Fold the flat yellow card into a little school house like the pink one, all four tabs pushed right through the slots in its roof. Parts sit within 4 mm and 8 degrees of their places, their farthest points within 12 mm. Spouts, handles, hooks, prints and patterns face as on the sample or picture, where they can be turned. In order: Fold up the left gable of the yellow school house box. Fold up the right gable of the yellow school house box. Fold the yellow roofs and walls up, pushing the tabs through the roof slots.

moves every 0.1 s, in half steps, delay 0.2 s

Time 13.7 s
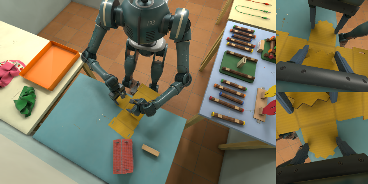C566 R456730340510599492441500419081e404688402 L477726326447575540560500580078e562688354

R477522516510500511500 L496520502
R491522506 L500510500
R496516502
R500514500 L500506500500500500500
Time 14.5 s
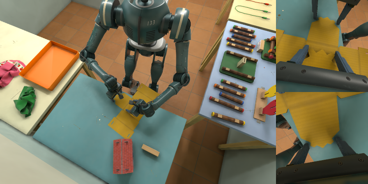C566 R450733345501600501441501419081e403687402 L476730327447574541560500580077e561690355

R497502501497502501496
R498502499
R498502499499500502496
hold
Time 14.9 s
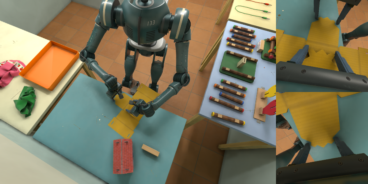C566 R450733345501600500440501420075e402687402 L476730327447574541560500580077e561690355

R499504497500500500496
hold
R499502497498500499496 L500506500
hold
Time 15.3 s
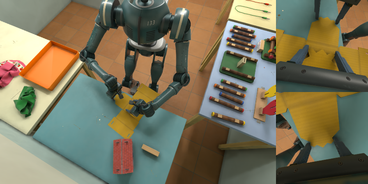C566 R450733345500600501440501420069e402687402 L476730327447574541561500580077e561690355

R499502497499500502500
hold
R499502497499500502506
hold
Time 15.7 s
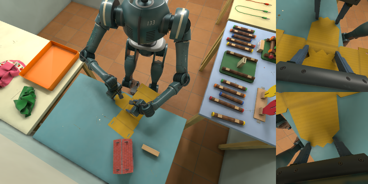C566 R450733345500600501440501420068e403687402 L476730327447574541561500580077e561690355

R499498497
R499492497
R503480495498500499500
R507466493495500497500
R515452488489500488500
R524442482482500476500e490500512 L499506502500500500500
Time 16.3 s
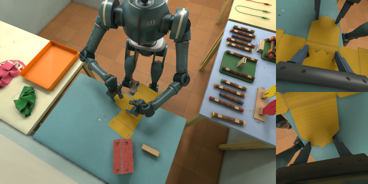C566 R450730345500600501440501420068e402686401 L476730327446574540560500580077e561690355

R531442477477500469500 Le496506507
R535448475476500468500 L498506503
R542456472477500469500
R546462470477500469500
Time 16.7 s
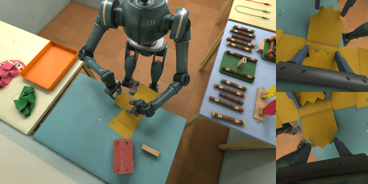C566 R455718341516598488440500420069e400686404 L477731327446574540560500580077e561690356

R549470465476500468500
R552478464477498469500
R555486462479498470500
R557492460481498471500
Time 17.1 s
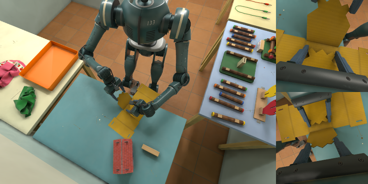C566 R463710335537589472440499420069e401689406 L477731327446574540560500580077e561690356

R547500468485500479500
R533504478491500487500
R518504490497500493500
R507504497
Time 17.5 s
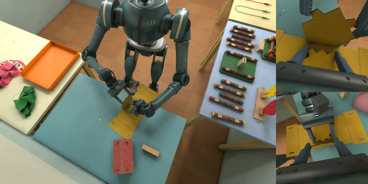C566 R473708327551577461440499420069e405693406 L476731327446574540560500580077e561690356

hold
hold
R503504499 L500492500
R502506497 L505478496
R502506497 L512452489
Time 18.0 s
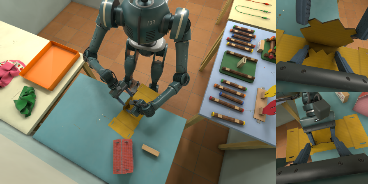C566 R474708326552575460440499420068e405693406 L476731327446574540560500580077e561690356

R503506495502498501500 L521438482499500497500
R507506493 L532434476
R511508490 L541436469498500499500
R518510488 L547446464
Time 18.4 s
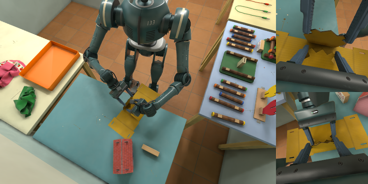C566 R475708326553575461440500420068e406693405 L480720324447575540560500580078e564685353

R524514482 L550458463
R531518477 L546472465
R536524473 L538482470
R538534470 L530490476
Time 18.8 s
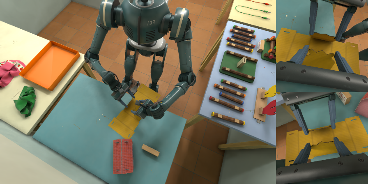C566 R480709322553575461441500420068e411693401 L489710317447575540560500580078e568680350

R538544470502500501500 L524494482
R535554472504500505500 L516498486
R532556476505500508500 L510500492
R524556482505500508500 L505500496
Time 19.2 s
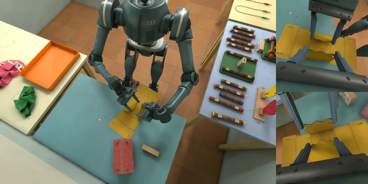C566 R488717316552576462441500419069e419694397 L496707312447575540560500580077e570678349

R515548488506500506500 L504500498
R506536494504500505500e522508500
R502524497e513508501
hold
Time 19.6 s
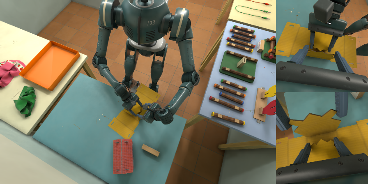C566 R492728313548580465441500419068e425694395 L497707311447575540560500580077e570677349

R500504500
R500502500
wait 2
L505500496
L509500494
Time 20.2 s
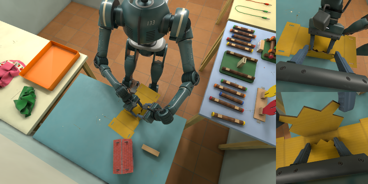C566 R492730313548581465441500419068e426695395 L497707311447575539560500580077e570677349

L509500494
hold
hold
hold
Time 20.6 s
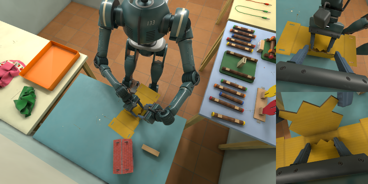C566 R492730313548581465441500419068e426695395 L498707310447575540560500580077e570677349

L500500500500500500513
hold
hold
hold
hold
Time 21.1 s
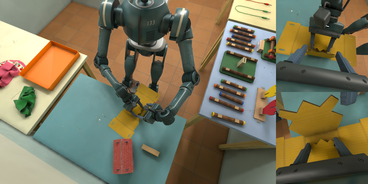C566 R492730313548581465441500419068e426695395 L498707310447575540560500580090e570677349

hold
L514498490
R498502499500502500500 L527494480
R497502498500506500500 L543488471500498500500
R492502497500514500500 L547488468501496503496
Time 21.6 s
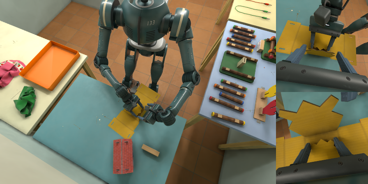C566 R492730313548581465441500420068e426695395 L501707308447575540560500580090e571676348

R484502495500524500500 L535492480502494504500
R478502490500534500500 L516498494503490507496
R473500490500538500500 L508502503503488507496
R475500491500540500500 L507506504503488507500
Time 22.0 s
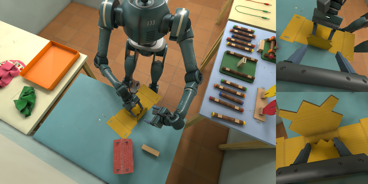C566 R489730312541581458428500430068e425696397 L508705304443573538556501583086e575675348

R475500491500540500500 L505508503505490508496
R474500493500538500500 L505512503505490508500
R473500494500538500500 L505516503505488508496
R474500495500538500500e496496500 L507522504503488507500e513526520
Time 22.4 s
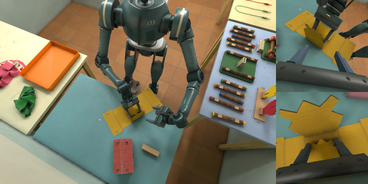C566 R484730310527581448412500453068e426699399 L509707305436569535549501587078e579678351

R474500495500538500500e483484489 L508528503503490507496
R471500493500538500500e479478484 L506532502505490508500
R472500496501538498500e482478484 L506534502505490508496
R472500499501538498500e484476480 L508538503503488507500
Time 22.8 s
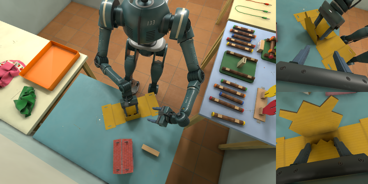C566 R478730309511581442402500480068e424697398 L511712305430564532542501591070e581683356

R472502499500538500500e487474480 L507542504503488507496
R471502500500538500500e490474479 L505544503505488508500
R471502500501536498500e496476481 L506544502505490508496
R473502502501534498500e499480483 L506544502503490507500
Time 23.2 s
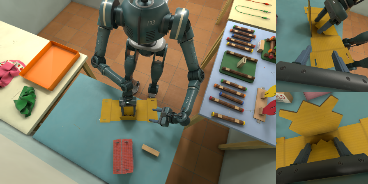C566 R472730309495581441400500508068e421692394 L512721306424560527534500594062e583688360

R483502501500526500500e501484487 L503534502501492506500
R490502501500516500500e501490491 L502522501
R494502501501508498500e500496496 L500510500
Re498498499 L500502500500500500500
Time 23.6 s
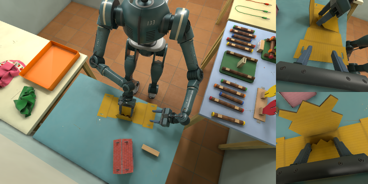C566 R468730309484581443404500527068e421688391 L513728307421556524529500596058e584691363

L500500500500500500497
hold
hold
hold
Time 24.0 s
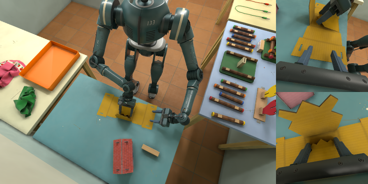C566 R467730309483581444404500528068e421688390 L513728307421556524528500596055e583691363

L502518501
L502534504500498500500
L502530504
hold
R500502500500500500500
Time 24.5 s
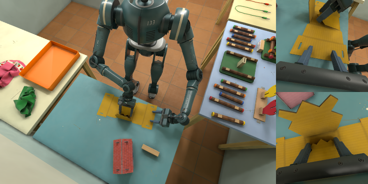C566 R467730309483581444404500528068e421688390 L513731307420555523528500596055e583692364

hold
R500498500
R501486503497500501500e490488493
R503468509494498501500e479474489
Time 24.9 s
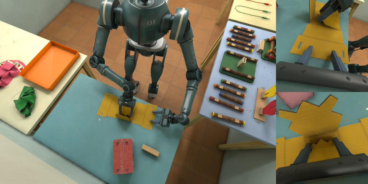C566 R467730309483581444404500529068e421688390 L513731307420555523528500596055e583692364

R508446522492498502500e467454481
R511432535492498502500e461434475
R515432550494498501500e464428474
R518442561496498502500e474432478
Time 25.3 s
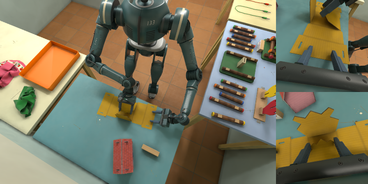C566 R468720313482577439404500528069e415679387 L513731307420555523528500596055e583692364

R519458570e484450485
R521470571500500500500e491458487
R516486556e497472491
R509496534e497480493
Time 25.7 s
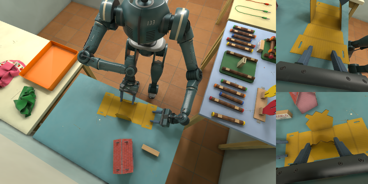C566 R473709327482575436404500528069e411667383 L513731307420555523528500596055e583692364

R504500517e498490496
hold
hold
hold
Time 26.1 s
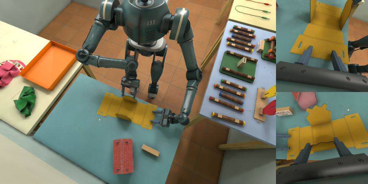C566 R474708332482575436404500528068e410664382 L513731307420555523528500596055e583692364

R501502506e501494498
R504502512e500488496
R503504509
R501504503
hold
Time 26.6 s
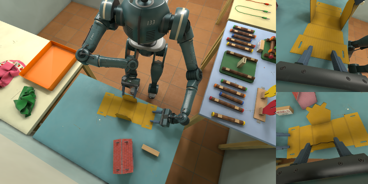C566 R475708334482575436404500528068e411662381 L513731307420555523528500596055e583692364

hold
R498504499501500498513
hold
hold
hold
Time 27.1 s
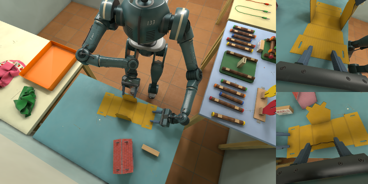C566 R475708334482575437404500528077e410663382 L513731307420555523528500596055e583692364

hold
hold
R501482498
R499464497502498501500e497462491
R495458497502496501500e489446491
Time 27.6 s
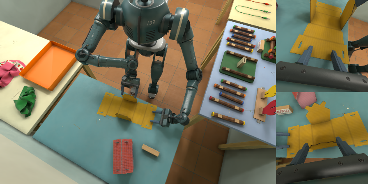C566 R475708334482575437404500528081e410662382 L513731307420555523528500596055e583692364

R488462497502492501500e478452500
R478474498506480502500e460468517
R469484497509472501496
R467494495509472501500
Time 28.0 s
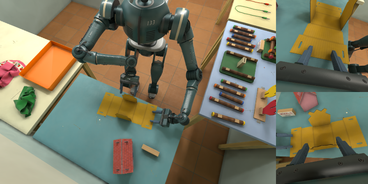C566 R473699334485576437403500523081e406653382 L513731307420555523528500596055e583692364

R472500496506474502496
R473502497506476502496
R471504498507476500500
R464504496509470501496
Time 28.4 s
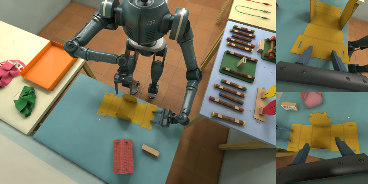C566 R466698333497579439400498503074e395650389 L513731307420555523528500596055e583692364

R459506497511466502500
R456506498511464502496
R456508498509462501500
R454512497507462500496
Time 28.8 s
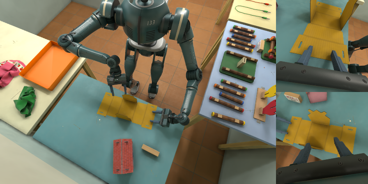C566 R458699333509583445402498480066e386647399 L513731307420555523528500596055e583692364

R454516497506462499500
R458518499504464498496
R460522500500464496500
R462526499497466491500
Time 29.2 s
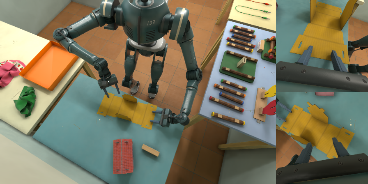C566 R449701333524585454411500454058e379647409 L513731307420555523528500596055e583692364

R463528498493470488500
R466532497490472486500
R466538497488470482500
R465540499486470481500
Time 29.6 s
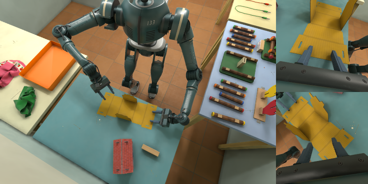C566 R441706333541581459425504434057e375650417 L513731307420555523528500596055e583692364

R462540499484472480500
R464540501484470480500 L501508503
R464540501484470480500 L501502503499502497500
R472532499485476483500 L503498502500502500500
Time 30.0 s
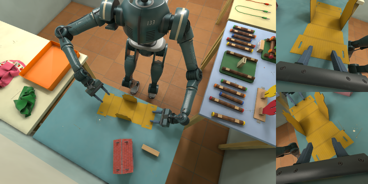C566 R433715333560570461441506420057e374659423 L513731307420555523528500596055e583692364

R477528502488480485500 L507494500499502502500
R482524502491482487500 L508490498501502503500
R477526502490482489500 L509490497500500504500
R476532501489480488500 L519494493502500508500
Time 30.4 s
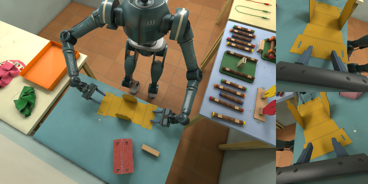C566 R427721333574558466456504410057e377668422 L514731307420555524529500596055e583691363

R473536502490480486500 L529500492504500512500
R481534500493486488500 L524508492502500511500
R490530501496492495500 L515518495503500507500
R497522501 L507518497
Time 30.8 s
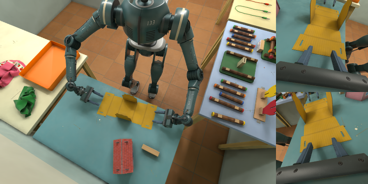C566 R421728333583548473469501405057e382675417 L519730306416549525529500596055e584691363

R499516502 L501514498
L500512500498500499500
hold
hold
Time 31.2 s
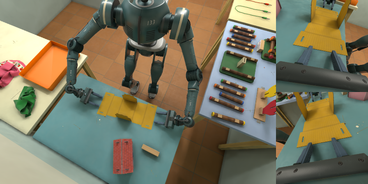C566 R421730333585546474471500404057e384676416 L520732305415546526529500596056e582691362

R508512495 L491508503
R514506493 L482506505
R519506489 L477504506
R523504491 L478504505
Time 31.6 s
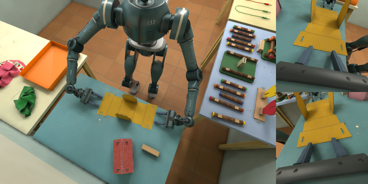C566 R421730333584547474470500405057e384676416 L519732306415547526529500596055e582691363

R517498496 L486498503500500500500
R513492499 L494490501
R511484498 L492482502
R511480498 L489480502
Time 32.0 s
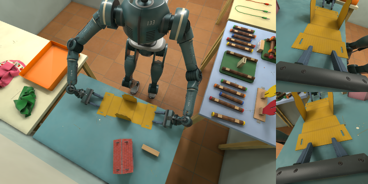C566 R423730332584548474470500405057e384675416 L517731306416547526529500596055e582691363

R514480497 L488480504
R515480495500500500500 L488480504500500500500
R518480495504500512500 L485482505496500488500
R519480496509498527500 L481482504491500473500
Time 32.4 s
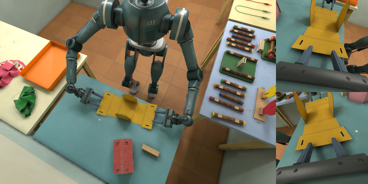C566 R423726332584548474470500405057e382674417 L517727306416548526529500596055e584691363

R522482495510498533500 L478482505490500467500
R525484495511500535500e490452482 L477484506490500467500
R525486495511500535500e495452475 L478486508489500465500
R525486495511498535500 L477488506489500465500
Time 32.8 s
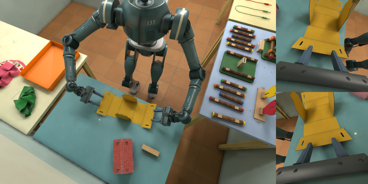C566 R425722331570568478470500405057e379665415 L514723307429567522529500596055e587687362

R523490494510498533500 L477490506490500467500
R520490494508498529500 L480490506490500472500
R503488499 L499488502
R484484506500500500500 L520486494500500500500
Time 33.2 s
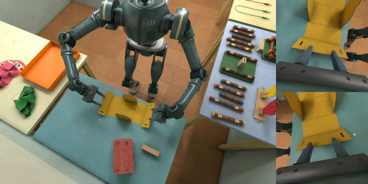C566 R429718330552584484470500405057e380656409 L511720308448584516529500596055e586682357

R484480506497500491500 L534492488502500508500
R500480500494500487500 L538506489503500509500
R527492491496500488500 L538524489503500507500
R550502485498500489500 L534538488501500506500
